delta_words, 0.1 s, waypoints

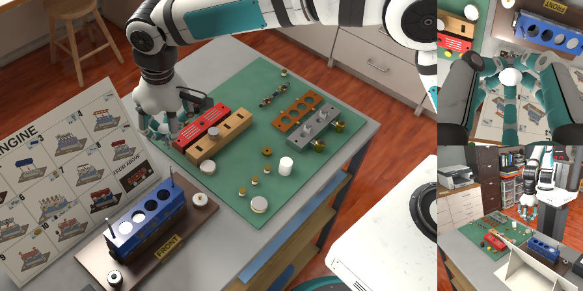R -105 676 588, 0 100 0, -98 0 -19, 25, tips 0 -20 146, 19 -6 146, 12 17 147, -12 17 146, -19 -6 147. Base. Camera 951, 1 78 63, 100 -1 0

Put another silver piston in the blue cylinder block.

R left 14 down 2 near 30 cw 1 close 15t500509495i488504493m492488493r508490494l513504493 B500500500
